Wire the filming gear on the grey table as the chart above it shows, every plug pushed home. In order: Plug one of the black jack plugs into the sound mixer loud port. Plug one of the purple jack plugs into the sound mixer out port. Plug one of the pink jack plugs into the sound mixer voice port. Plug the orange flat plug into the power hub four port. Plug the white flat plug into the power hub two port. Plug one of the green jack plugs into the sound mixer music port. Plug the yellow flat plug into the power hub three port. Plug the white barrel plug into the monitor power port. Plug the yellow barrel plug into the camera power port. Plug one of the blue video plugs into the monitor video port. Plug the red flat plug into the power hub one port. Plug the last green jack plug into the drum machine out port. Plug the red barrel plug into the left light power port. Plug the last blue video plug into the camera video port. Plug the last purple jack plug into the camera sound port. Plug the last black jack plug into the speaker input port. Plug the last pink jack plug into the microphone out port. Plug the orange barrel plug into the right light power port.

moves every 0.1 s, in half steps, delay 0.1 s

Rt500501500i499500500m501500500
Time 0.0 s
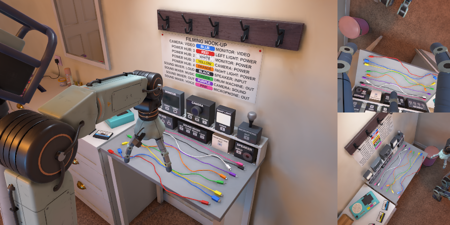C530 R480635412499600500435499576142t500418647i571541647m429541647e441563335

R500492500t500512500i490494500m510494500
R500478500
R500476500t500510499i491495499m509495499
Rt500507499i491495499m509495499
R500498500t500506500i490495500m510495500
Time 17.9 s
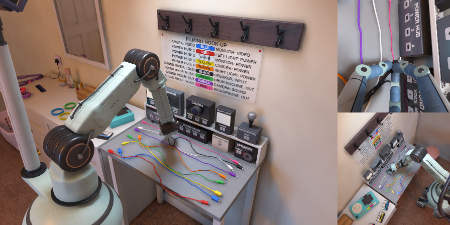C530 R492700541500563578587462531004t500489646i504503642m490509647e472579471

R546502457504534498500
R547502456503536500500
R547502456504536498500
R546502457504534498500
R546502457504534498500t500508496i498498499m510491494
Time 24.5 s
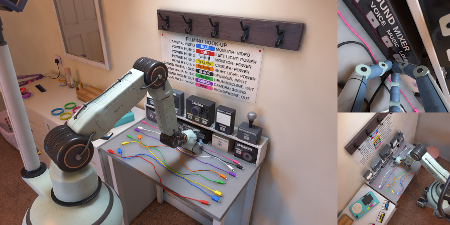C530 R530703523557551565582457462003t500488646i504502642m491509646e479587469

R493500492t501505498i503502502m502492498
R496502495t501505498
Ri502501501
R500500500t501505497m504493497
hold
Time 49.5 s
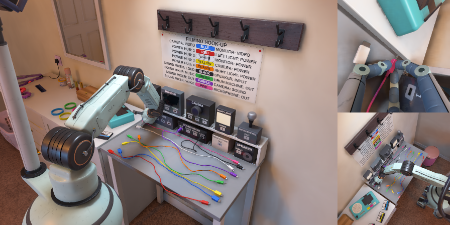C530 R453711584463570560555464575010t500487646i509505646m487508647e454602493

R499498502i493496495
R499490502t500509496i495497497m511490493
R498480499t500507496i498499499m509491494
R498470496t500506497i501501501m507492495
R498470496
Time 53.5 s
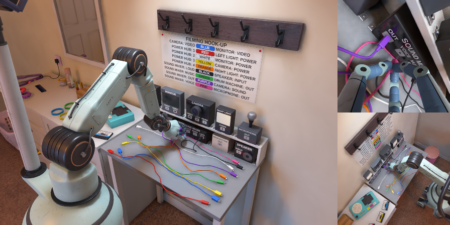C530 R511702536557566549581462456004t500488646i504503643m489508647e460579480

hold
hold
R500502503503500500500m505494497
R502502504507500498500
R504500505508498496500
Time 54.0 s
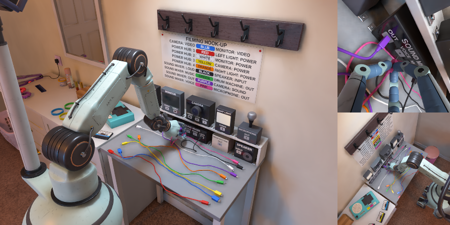C530 R511703537557565550581462455006t500487646i506504644m488507647e460580480

R504500505508498496500
R504502505505500496500
R505506504
R506506502
hold
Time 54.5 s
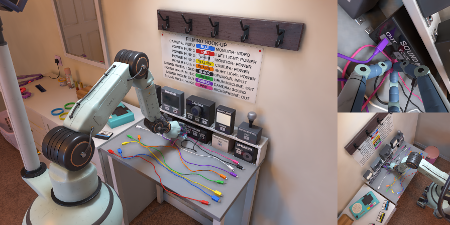C530 R512703538559561553580462454006t500487646i506504644m488507647e461582481

R503500502
R504498505
R505498506
R505498506
R504500505
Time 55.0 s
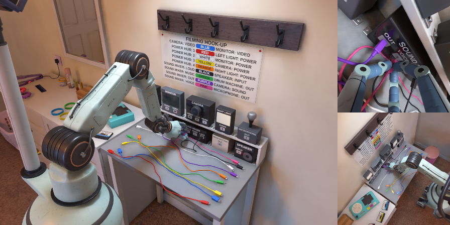C530 R513703539559561553580462454006t500487646i506504644m488507647e462583481

Rt500506497i499499499m506494496
Rt500507497i498498499m507493496
Rt500508496i497498498m509493495
Rt500509495i496498497m510492494
R502500501t500514492i491495493m516488489
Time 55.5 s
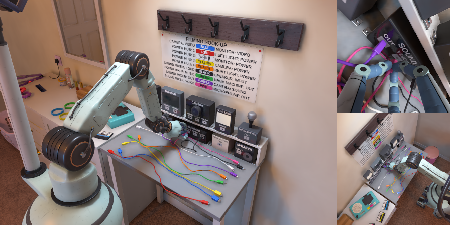C530 R513703539559561553580462454004t500488646i504502643m488508647e461583481

R503496502t500516491i488493491m520485486
R505496504
R505498506t500516491i491495494
R507500508
R507500508
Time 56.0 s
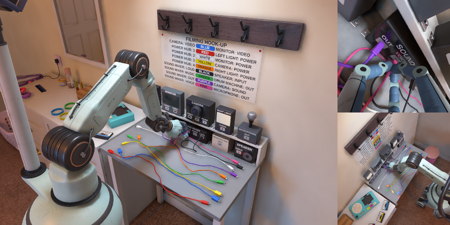C530 R514702540559561553580462454001t500489645i501501640m489508646e462582481

R508502509
R510502510
R510502513
R510500513
R510500510i493496496m519484487
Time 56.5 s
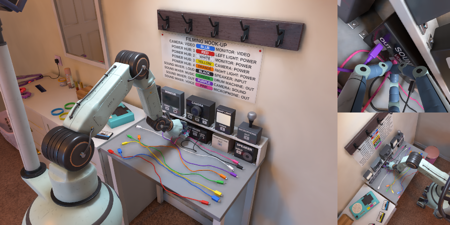C530 R514702541559561553581462454001t500489645i501501640m489507646e462583481

hold
hold
R504502505t500512494i496497498m514489491
R500502500t500504498i499499499m505497497
R500502500t500499500i501501500m499500500
Rt500497500i503502500m497501500
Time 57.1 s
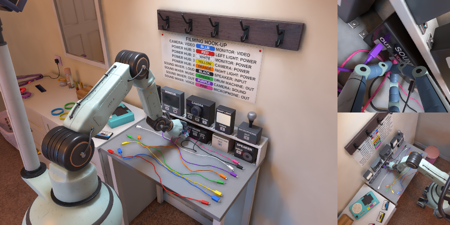C530 R514702541559561553580462454002t500488646i501500641m488507646e462583481

R500500500t500495500i506504501m495502500
R497498498t500493500i511506504m494502500
R492490491i511506505m496502500
R487482485500498500500i510505504m498501500
R470478479499492502500t500499501i507504503
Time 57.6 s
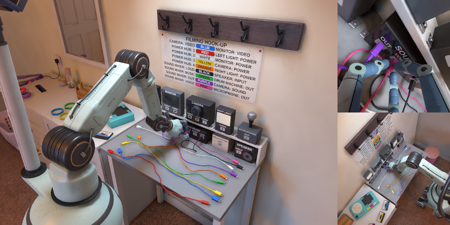C530 R514701540559561553580462454018t500480646i510506643m482510647e461582480

R452482478499484502500
R435492485499476502500
R429502493496468502500
R428506495496464502500
R428504495496464502500
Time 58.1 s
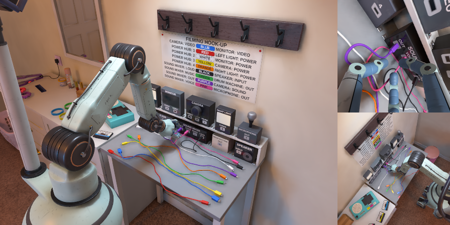C530 R499698536548563561588462470025t500479647i517510646m482510647e459575478

R428504495496464502500
R427504496496464502500
R427506496496462502500
R427506496494462501500
R427504496494464501500
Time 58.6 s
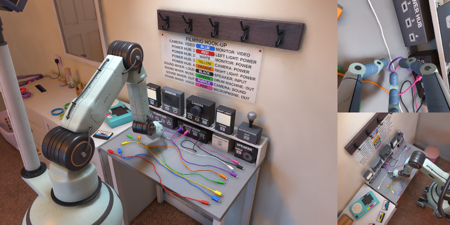C530 R480699535527566571593463499025t500479647i517510646m482510647e457572477

R427506496494464501500
R427508496494464501500
R428510497496464502500
R441510497497470500500
R454508497497476500500
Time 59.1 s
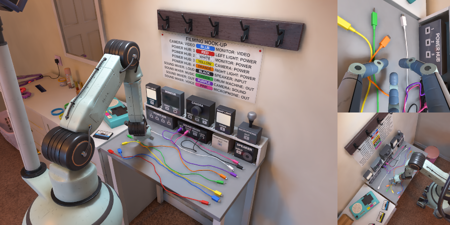C530 R457701533500569572586464536025t500479647i517510646m482510647e454572478

R476504499
R492500501500496500500
R500500500500498500500
hold
hold
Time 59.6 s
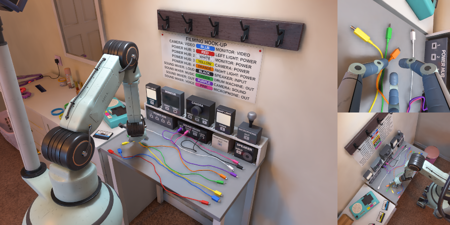C530 R451703533492570571581464545025t500479647i517510646m482510647e453572479

R498508526500496500500
R495518549499494502500
R492524552499492502500
R495524542500494500500
R497524523
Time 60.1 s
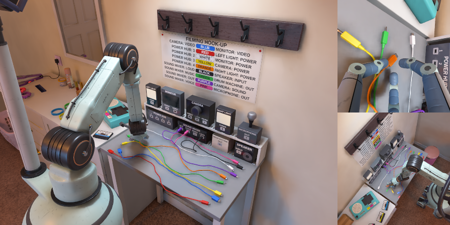C530 R450706541488571570580465549025t500479647i517510646m482510647e452576482

R498520509
R500514503
hold
hold
R500504500t500504500i496498500m509495500
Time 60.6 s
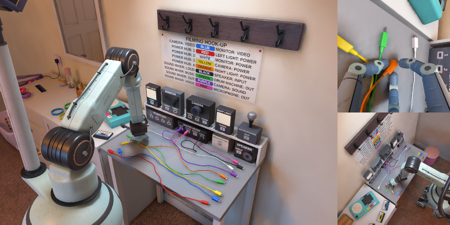C530 R449710544487571570579465550024t500480646i517510646m482510647e452580485

R500506500
Rt500504500i496498500m505497500
Rt500498501i496498500m499500499
Ri496498500
Rt500501500i498499499m505496498
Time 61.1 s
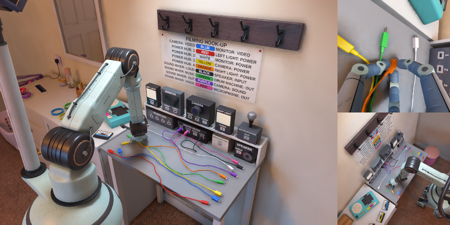C530 R449710544487571570579465550015t500484646i513508647m486509648e452581485

Rt500506498i493496496m512492495
Rt500511495i488493492m518489491
R502502501500500500500t500513494i487493492m517488490
Ri492495495m514486491
R501496498i494496497m514485490
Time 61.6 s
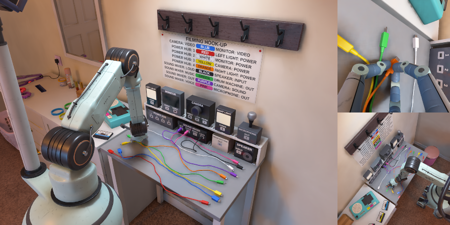C530 R449710544487571570579465550006t500486646i504503642m490510647e452581485

R501490498t500508497i501500501m510487493
R500480500t500508496m510487492
R500472500i503501501
R500468500i501501501m509486492
R500472500
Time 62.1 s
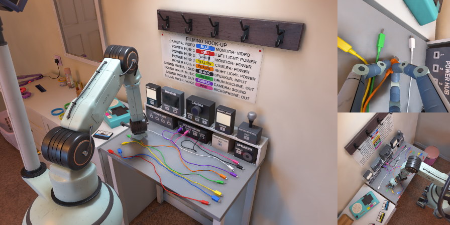C530 R449706544487570570579465550006t500485646i504502642m490509647e451577484

R500484500
hold
Rt500510495i500499499m508486493
hold
R502498501t500512494i498498498m510484491
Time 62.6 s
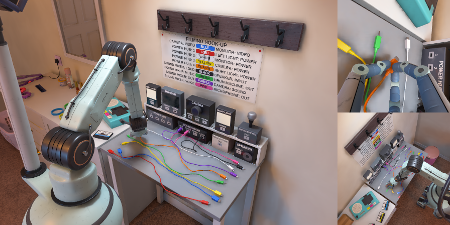C530 R449703544487571570579465550007t500485646i505503643m490509647e450574482

R509496502500508500500i495498497
R519492505502518501500t500510495i498500500m507485493
R527490508504528501500t500512494i497499499m510484491
R533490510504534501500t500514493i496497497m513482489
R535492510503536500500t500515492i495496496m515481487
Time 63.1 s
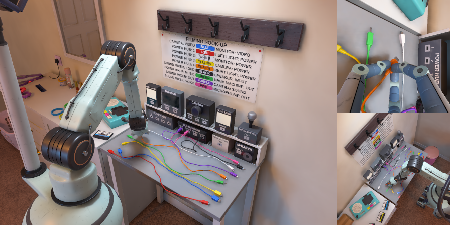C530 R453701546496569572585465539005t500485646i503501641m489508647e449573482

R535494510503536500500
R535496510506536499500t500517491i495496496m517480485
R538500509506536499500t500516492i498498499m515481487
R537500511504536498500t500517490i497498498m517480485
R535500510504538498500t500517491i499499500m516481486
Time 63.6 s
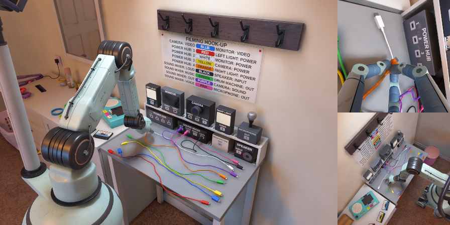C530 R464700548520567572593464507004t500485646i501499639m489507647e446574483

R535500510504536498500t500519490i497498498m519479484
R536502513504536498500t500520488i495496496m521478481
R537504514504536498500t500522487i494496496m522477480
R539506515502536497500t500521488i495496497
R540506524502528497500
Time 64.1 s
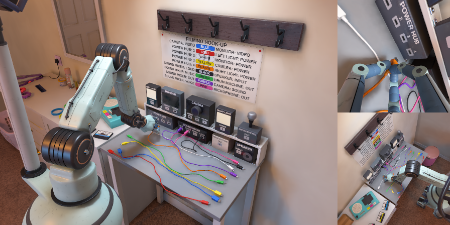C530 R474700551542564564590464477003t500485646i500499639m489507647e442577487

R539510531501518498500
R534510531t500515492i502500502m516480486
R523508526t500514493i496498497m520488487
R510502513
hold
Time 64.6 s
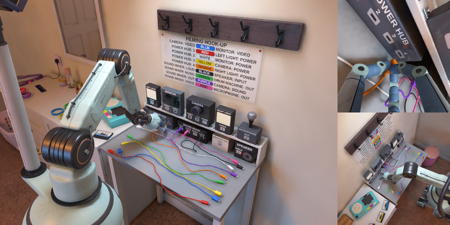C530 R485702558554563556584463461004t500485646i501500640m489508647e443583490

R500500500
hold
R500500500501500498500
R502500501505500496500
R505500504508500496500
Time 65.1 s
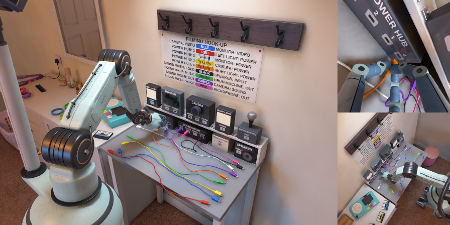C530 R485702559554562557584463461004t500485646i501500640m490509647e443583490

R506500505509500495500
R505500506508498493500
R505502504505498496500
R506504502
R504506501
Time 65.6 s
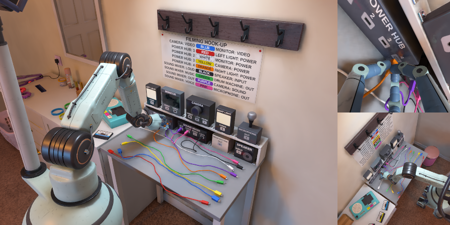C530 R486702560556556561583462459004t500485646i501500640m490509647e444586492

R504504501
R505500504
R504498505
R504498508t500515493i494497497m519485487
R505498509t500516491i492496495m522484484
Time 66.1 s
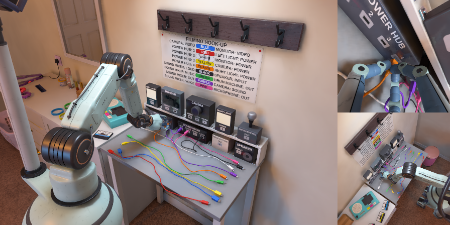C530 R487703561556556561583462459003t500486646i501500639m490509647e444587492

R508500509t500518490i490494493m524483482
R508500509t500519489i489494492m525482480
R507500508t500519490
hold
hold
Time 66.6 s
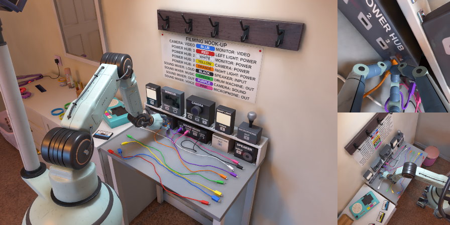C530 R488703562556556561583462459002t500486645i500500639m489509647e445587492

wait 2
R505500506
R507500508
R507500511
R509500512
R510500513
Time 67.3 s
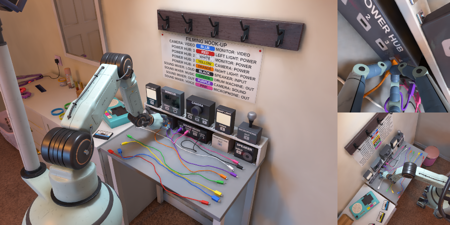C530 R488703562556556561583462459002t500486646i500500639m489509647e445587492

R511502511
R511502511501500498500
hold
hold
R505502504t500516491i493495495m523484483
R500502500t500508496i503501502m512491492
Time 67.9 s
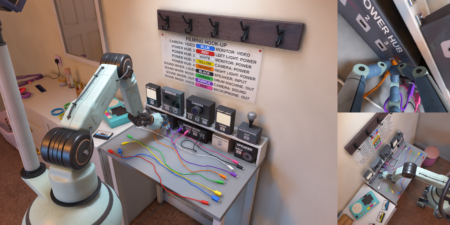C530 R488702562556556561583462459003t500486646i499500639m489509647e445587492

R500502500t500497500i514508506m498498498
Rt500494501i518510508m493501500
R501500498t500493501i516509506m492501500
R498498496t500494501i508505503m493501500
R493490492t500498500m495501500
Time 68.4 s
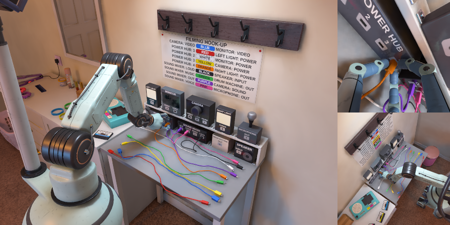C530 R488703562556555561583462459023t500480647i516509646m483510647e445587492

R487482485500498500500
R481478482499490502500t500501500m498501500
R474482485497478500500t500501500
R475490490497470500500m501500500
R481498498496466502500m502500500
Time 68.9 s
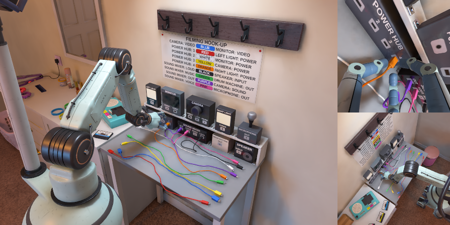C530 R483698558549556567587461469027t500479647i517510647m479511646e444581489

R483502502496464502500
R485502503496462502500m502500500
R485502503496462502500
R485502503496464502500
R484502505497464500500
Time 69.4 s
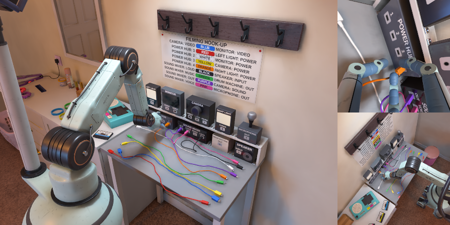C530 R477699559523560577592462502025t500479647i517510647m482511646e451579485

R482502504496462499500
R483502502496462499500
R484500505497462500500
R484502505496464502500
R484502505496464499500
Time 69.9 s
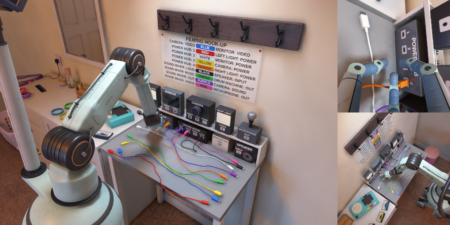C530 R472699561499562579587462531025t500479647i517510647m482510646e457580482

R484502505496462499500
R482502506496462499500
R484502505497462498500
R482502504497462498500
R481502505497464498500
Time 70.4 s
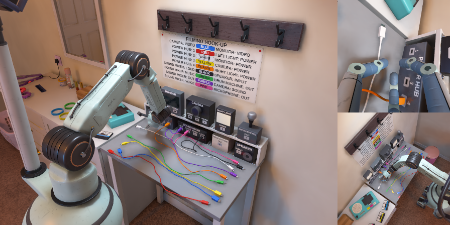C530 R466700562471565570568462563025t500479647i517510647m482510646e462583481

R482504506497464498500
R482504506497464498500
R484504505497462498500
R481504505497462498500
R482506506497464498500
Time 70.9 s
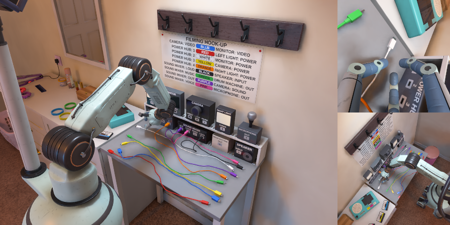C530 R461700563452568556544463582025t500479647i517510647m482510646e463589483

R482506506497464498500
R482506506498464496500
R485504506500470497500
R489504504498478499500
R493502502498488499500
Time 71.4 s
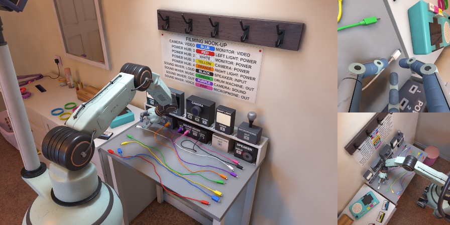C530 R456702564438571535512464593025t500479647i517510647m482510646e463598487

hold
hold
hold
R481510515502500501500
R463518532
R459524534500502500500
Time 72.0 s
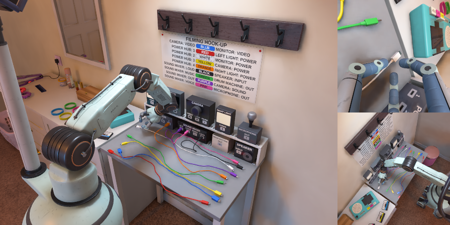C530 R453703566437571533508464593025t500479647i517510647m482510646e461600489

R465524529
R481526515
R492522507
R499514502
hold
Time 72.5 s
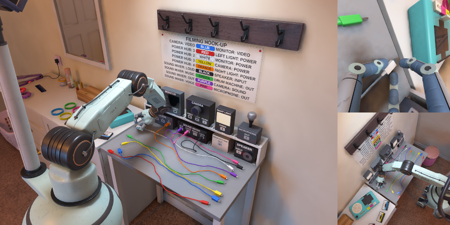C530 R446709572437571533509465593025t500479647i517510647m482510646e457607492

hold
R503504500t500509500i496497500m509495500
R504506498
R504506498t500504501i496497500m504497500
Rt500497500i495497500m499499499
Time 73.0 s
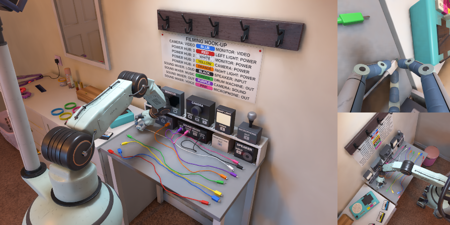C530 R446710571437571533509464593016t500486647i515509647m486510648e458608492

Rt500499500i497499500m501497499
Rt500506498i494497497m509492496
Rt500511496i489494493m515489492
Rt500514493i486492490m519487488
Ri490494493m518486488
